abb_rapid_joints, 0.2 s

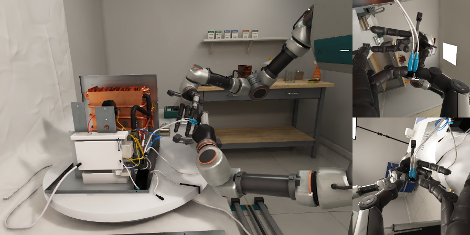R joints 32 23 -31 92 104 -75 90, 557 -31 273, -15 95 -26, 42 -18 -89, 26, tips 0 -23 145, 23 100 131, 0 21 147, -23 100 131. L joints 11 16 -34 75 -42 55 -132, 533 16 249, 25 -94 23, -29 15 94, 10, tips 0 16 128, 23 -79 145, 0 -12 130, -23 -78 145. Torso joints 842. Base. Camera 475 794 475, 16 -95 -26, -99 -16 -3
T_ROB_R: MoveAbsJ [31.6,22.8,-31.0,91.7,103.6,-74.8,90.5], vmax, fine, tool0;
T_ROB_R: g_MoveTo 26.5;
T_ROB_R: Set_thumb [0.0,-23.3,144.9];
T_ROB_R: Set_index [23.0,100.3,131.2];
T_ROB_R: Set_middle [0.0,20.9,146.7];
T_ROB_R: Set_ring [-23.0,100.2,131.4];
T_ROB_L: MoveAbsJ [11.1,16.3,-34.0,74.7,-42.2,54.8,-132.1], vmax, fine, tool0;
T_ROB_L: g_MoveTo 10.2;
T_ROB_L: Set_thumb [0.0,15.9,128.2];
T_ROB_L: Set_index [23.0,-78.8,145.1];
T_ROB_L: Set_middle [0.0,-12.0,130.1];
T_ROB_L: Set_ring [-23.0,-77.6,145.1];
Set_torso [842.1];
Set_base [0.0,0.0,0.0];

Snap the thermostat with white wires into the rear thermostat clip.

T_ROB_R: MoveAbsJ [31.7,22.8,-31.0,91.6,103.6,-74.8,90.4], vmax, fine, tool0;
T_ROB_R: g_MoveTo 26.9;
T_ROB_R: Set_thumb [0.0,-22.9,144.6];
T_ROB_R: Set_index [23.0,102.9,128.7];
T_ROB_R: Set_middle [0.0,21.2,146.8];
T_ROB_R: Set_ring [-23.0,103.6,128.0];
T_ROB_L: MoveAbsJ [11.2,16.2,-34.0,74.5,-42.2,54.8,-132.1], vmax, fine, tool0;
T_ROB_L: g_MoveTo 0.0;
T_ROB_L: Set_thumb [0.0,10.8,126.1];
T_ROB_L: Set_middle [0.0,-2.0,124.9];
T_ROB_L: Set_ring [-23.0,-78.0,144.8];
